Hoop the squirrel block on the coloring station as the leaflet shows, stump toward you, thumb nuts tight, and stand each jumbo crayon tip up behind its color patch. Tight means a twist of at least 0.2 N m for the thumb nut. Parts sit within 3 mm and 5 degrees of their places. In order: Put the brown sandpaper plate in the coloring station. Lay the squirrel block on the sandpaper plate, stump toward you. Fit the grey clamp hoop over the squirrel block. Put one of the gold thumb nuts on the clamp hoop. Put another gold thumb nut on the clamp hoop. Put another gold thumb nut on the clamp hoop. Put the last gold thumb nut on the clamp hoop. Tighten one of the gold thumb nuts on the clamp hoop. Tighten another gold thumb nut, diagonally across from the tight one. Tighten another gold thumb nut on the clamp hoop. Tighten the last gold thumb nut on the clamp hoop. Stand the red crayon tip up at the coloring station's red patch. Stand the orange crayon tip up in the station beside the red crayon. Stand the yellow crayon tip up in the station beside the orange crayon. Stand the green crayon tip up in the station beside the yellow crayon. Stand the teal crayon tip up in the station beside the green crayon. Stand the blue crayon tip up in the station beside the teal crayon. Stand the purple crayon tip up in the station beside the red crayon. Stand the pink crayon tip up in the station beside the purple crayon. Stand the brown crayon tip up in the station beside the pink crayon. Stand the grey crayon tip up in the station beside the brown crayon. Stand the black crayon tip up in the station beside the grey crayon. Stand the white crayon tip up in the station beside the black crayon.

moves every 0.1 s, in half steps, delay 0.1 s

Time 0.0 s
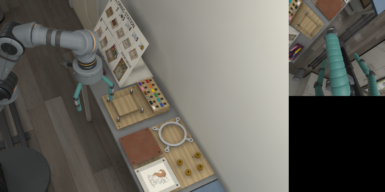C553 R463774448500600500542500409128e406707457

hold
R500504500
R500518500e500518500
R500534500e500536500
R500546500e500544500
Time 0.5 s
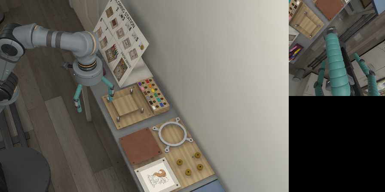C553 R463779448500600500542500409128e406711457

R500554500e498542500
R500552500e498542500
R500542500e500542500
R500536500e500542500
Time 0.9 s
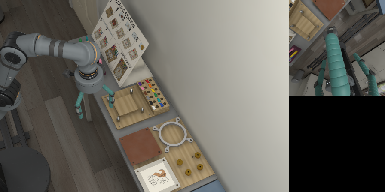C553 R463788448500600500543500409128e406718457

R500540500e500542500
R500536502e500542500
R500522502e502536500
hold
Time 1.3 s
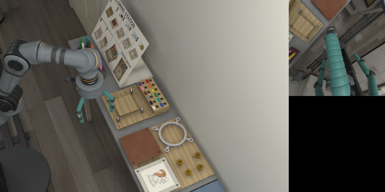C553 R463796448500600500542500409128e406727457

hold
hold
hold
hold
R502510498508508502460
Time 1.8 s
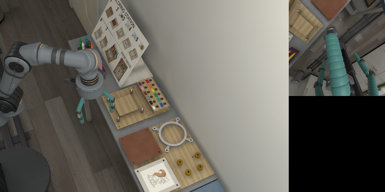C553 R464796448500600500542500409128e406729457

R502520494518520504460
R506534488530532505460
R510542486540540507460
R512546486544544507460
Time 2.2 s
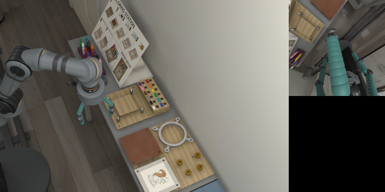C553 R464802447498599517526516405111e410732448

R514548484546548507460
R514550484548548507460
R514548482548548507460
R516548482548548507460
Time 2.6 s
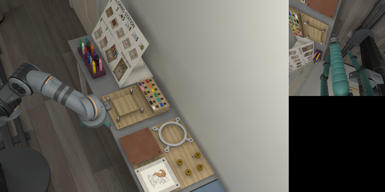C553 R467811444502589545495545411080e413737436

R516546482548548507460
R516546480546548507460
R516546480546548507466
R518544482546550509500
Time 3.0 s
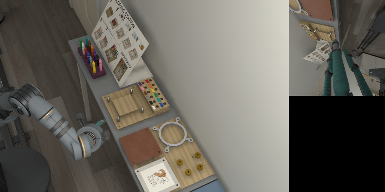C553 R470821440518569570465571439043e415745421

R518544482546550509500
R518542480544550509500
R518542478544550509500
R518542480546550509500
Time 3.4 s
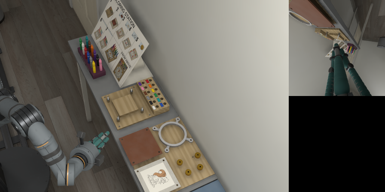C553 R474832435546541579444582490019e414760405

R518544480544548509500
R518546478544548509500
R516546476544548511500
R516546476544548511500
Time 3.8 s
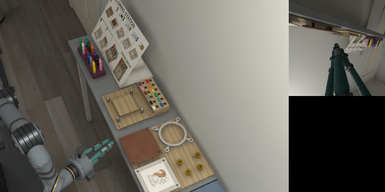C553 R478841430571519568443573538019e414775397

R518546478540546511500
R524542486534540509500
R528536493526530507500
R532524505514516504500
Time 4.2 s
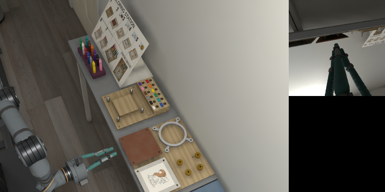C553 R482850426587508549455555570019e415785396

R530512511
R518504510
hold
hold
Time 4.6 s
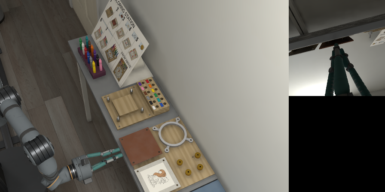C553 R488853428590506543460550577019e419790400

R500500502
hold
hold
hold
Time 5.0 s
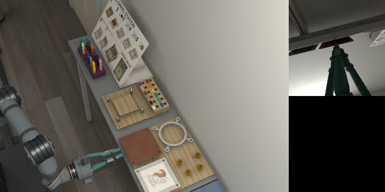C553 R488853428590507543460550577019e419790400

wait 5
R508502504
R516502508
R520504510500502502500
R516504508
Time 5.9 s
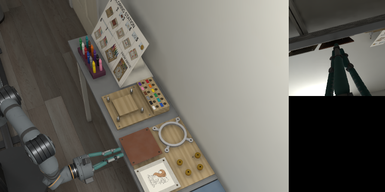C553 R490854429590507543460550577019e421790402

R508502506
hold
R500500500
hold
R502500500
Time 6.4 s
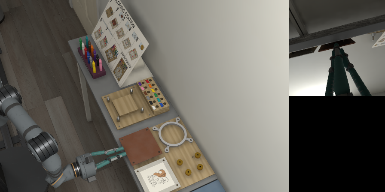C553 R491854430590507542460550577019e422790403

R504500502
R508500506
R510498506
R510498506
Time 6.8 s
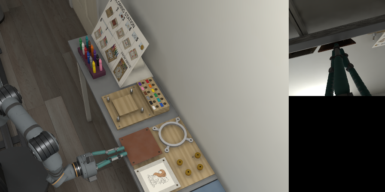C553 R493854431590507542460550577019e423790404

R510498504498500498500
R510498504
R510500504500500500500
R508500504
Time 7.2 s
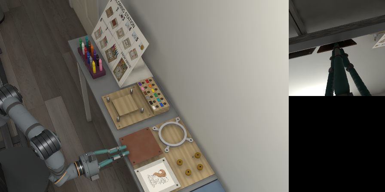C553 R495854431590507542460551577019e424790405

hold
R502500502
hold
R500500500
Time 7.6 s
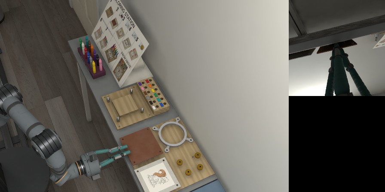C553 R496854432590507542460550577019e425790406

R500500500500500500481
hold
hold
hold
hold
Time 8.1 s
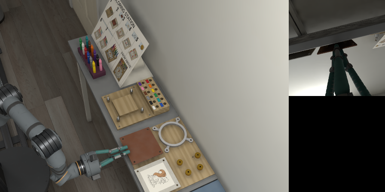C553 R496854432590507542460550577012e425790406

hold
R500498500
R496484500504500494500
R492470508508500488500
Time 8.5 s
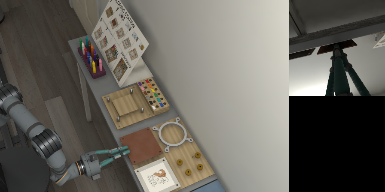C553 R496853432590507542460550577010e425790406

R485462534
R475464567
R468472591
R466482601
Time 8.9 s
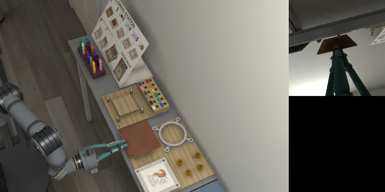C553 R492846439591502542463550578010e426786409

R464488605
R464490605
R464488607
R464490607e529526565
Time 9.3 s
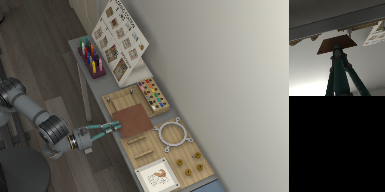C553 R485843461591501542463550578010e431786420

R464494601
R468502591
R477510568e497530554
R485516542
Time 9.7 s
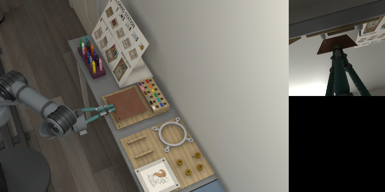C553 R477842485591501542463550578010e435792437

R492512518
hold
hold
hold
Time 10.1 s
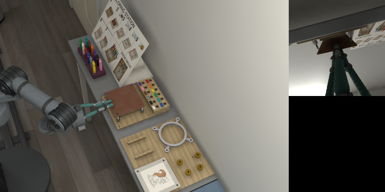C553 R476844489590501543463550578010e435794439

hold
hold
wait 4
R504506498500502498500
R506510494498502496500
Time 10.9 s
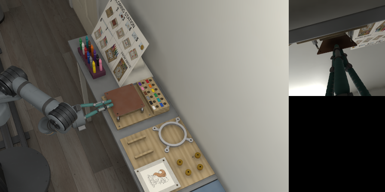C553 R475844489590501543463550578010e435794439

R504508496
R500502498500500500500
hold
hold
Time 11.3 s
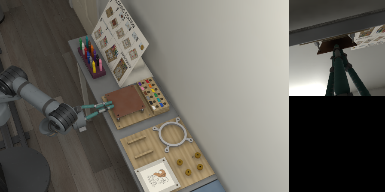C553 R476846488591500542464551578010e434796439

hold
R500504500
R500508500
R500512500
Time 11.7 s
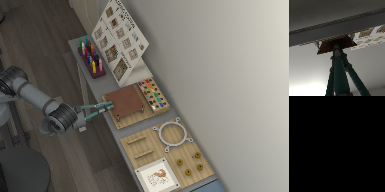C553 R476847488591500542464551578010e434797439

R500512500
R500510500
R500510500
R500510500
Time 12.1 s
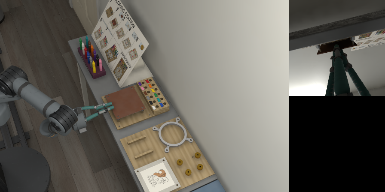C553 R476849488591500542464551578010e434799439

R500510498
R500510498
R500510500
R500512500
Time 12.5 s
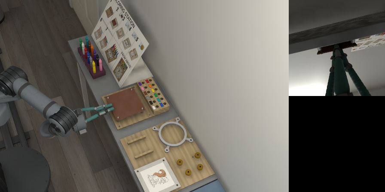C553 R476851488591500542464551578010e434801439

R500510500
R500506500
hold
hold
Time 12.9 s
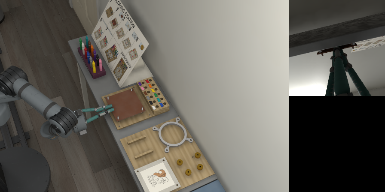C553 R476853488591500542464551578010e434803439

R500500500500498500510
R500500500500498500505
hold
R500500500
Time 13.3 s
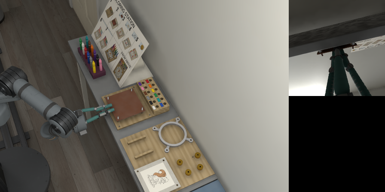C553 R476853488590500543463551578020e434803439

hold
hold
hold
hold
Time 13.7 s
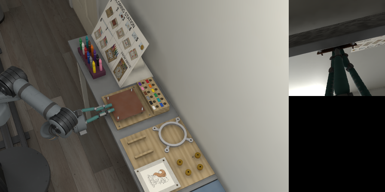C553 R476853488590500543463551578015e434803439

R498500498
R486500492
R474500485500500500504
R464500477
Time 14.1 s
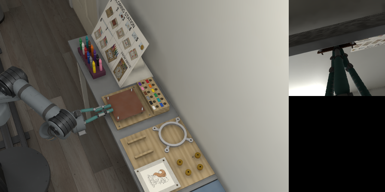C553 R474853487590500543463551578016e433803437

R463498467
R479496444
R500492424498500502500
R520492410
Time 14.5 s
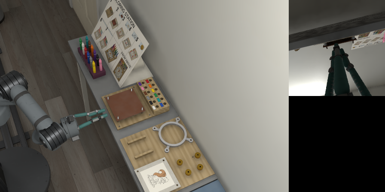C553 R468852477591500542464551578019e426806423

R530492405500498502500
R536494405500498502500
R538496405
R538496405498500502500
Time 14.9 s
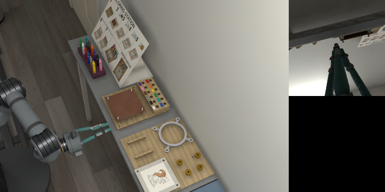C553 R475851457590501543462551577019e422796410

R540498403498500504500
R540502403
R540502405498502504500
R540504405
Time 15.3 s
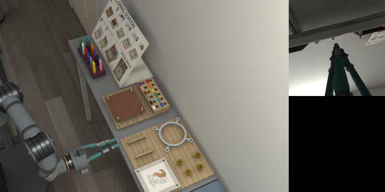C553 R485851433590503544460551576019e419790402

R538504405500502504500
R538506405500502504500
R540506405498502504500
R542504405
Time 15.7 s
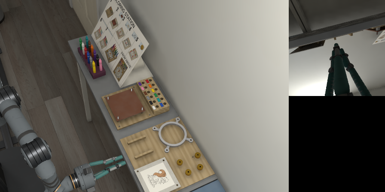C553 R492852415589505545459550576019e417791398

R542504407
R542502415
R545502425498504504500
R539502447
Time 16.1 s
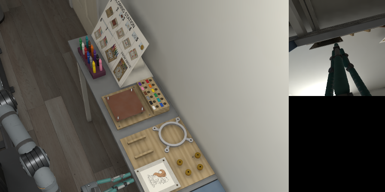C553 R502852394589507545458550576019e414803393

R529502471
R518504490
R508504498500502500500
hold
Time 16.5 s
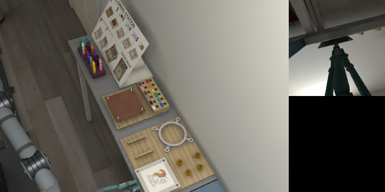C553 R507852390589508544458550576019e414808393

hold
hold
hold
hold
hold
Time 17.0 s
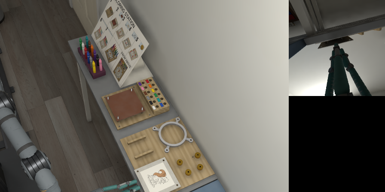C553 R507852390590507544459550576019e414808393

hold
R506504502500502500500
R512508504
R514508506502502500500
R512508504
R506504502500502498500
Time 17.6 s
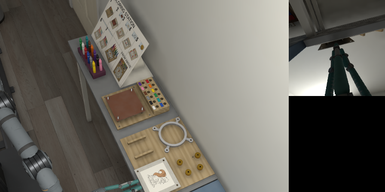C553 R509854391590507543460550577019e415810394

hold
R500500500
hold
hold
R504500502500500502500
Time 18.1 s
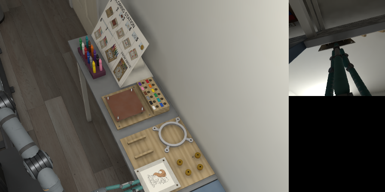C553 R509854391591506542461550577019e415811395

R508500504
R510498506
R510498506
R510498506
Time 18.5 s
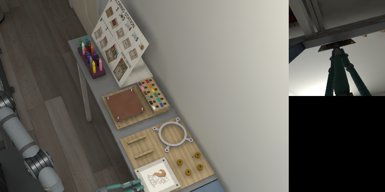C553 R511854392590507542460550577019e416810396

R510500506
R512500504
R510500504
hold
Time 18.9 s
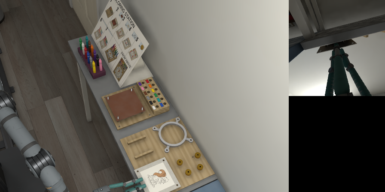C553 R514854393590507542460549577019e417812397

hold
hold
R502500500498500500481
hold
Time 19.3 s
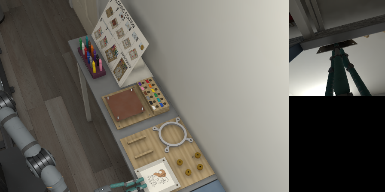C553 R514854393590507542460550577019e417812397

R500498500500500500500
hold
hold
R500502500
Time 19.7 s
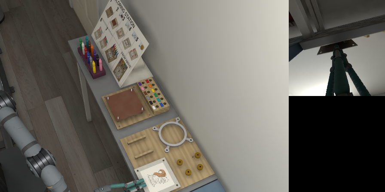C553 R514853393590507542460550577008e417811397

hold
hold
R498492502502500498500
R496478504504500490500
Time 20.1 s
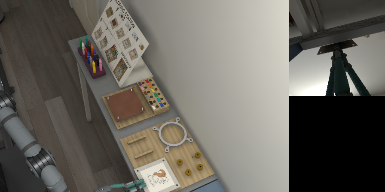C553 R514854393591507542461550577007e417812397

R488468522504500488500
R477470552
R470472581502498498500
R464478599e519432538
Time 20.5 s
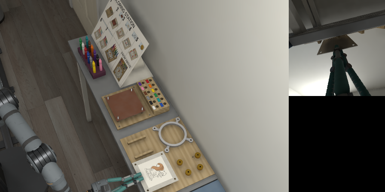C553 R510848401591501541464551579007e419803398

R460486603
R460490607
R460492607
R460494605
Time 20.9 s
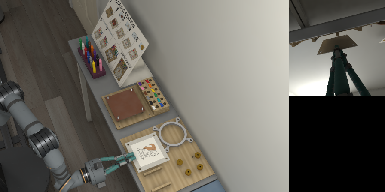C553 R502845423591501541464550579007e422789407

R460494607
R460492607
R460492607
R460492607
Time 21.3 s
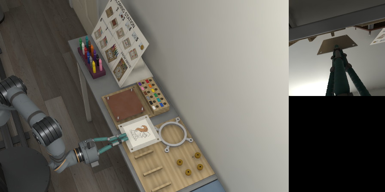C553 R492843448591501541464550578007e425783418

R460494607500498498500
R460496607e521514550
R460498607
R462502599
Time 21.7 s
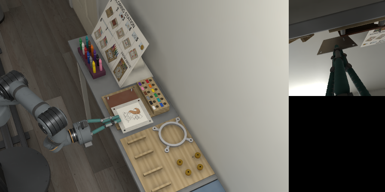C553 R485842469591501541464551578007e428784427

R468508585
R477514560
R487514534
hold
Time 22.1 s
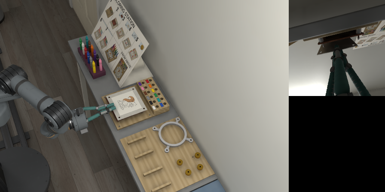C553 R478844485591500542464551578007e431791439

R500502502
hold
hold
hold
hold
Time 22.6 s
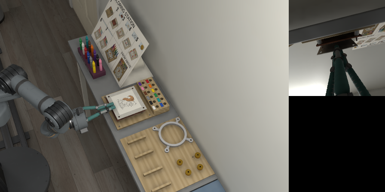C553 R478845485591501542463551578007e431791439

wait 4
R496498506498500502500
R494498512496500506500
R494498514496500506500
R494498512498498506500
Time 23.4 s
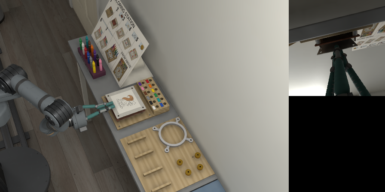C553 R478844487591504542462551577007e431789440

hold
R500500502
hold
hold
